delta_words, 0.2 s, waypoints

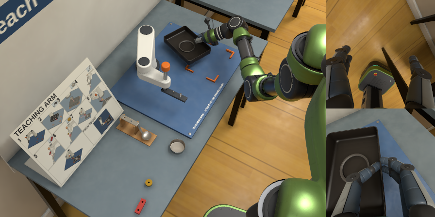R 185 1230 1266, -41 71 57, 82 2 57, 0, tips 0 -7 144, 12 6 146, -12 7 146. L -250 1363 199, -12 99 8, -19 -10 98, 126, tips 0 75 145, 12 -74 147, -12 -74 147. Base. Camera 2092, 1 82 57, 100 -1 0

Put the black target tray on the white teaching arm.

R right 9 near 15 tipaway 1 cw 11 tipleft 2t500529479i500475486m500474485 L right 0 tipaway 0 B500500500
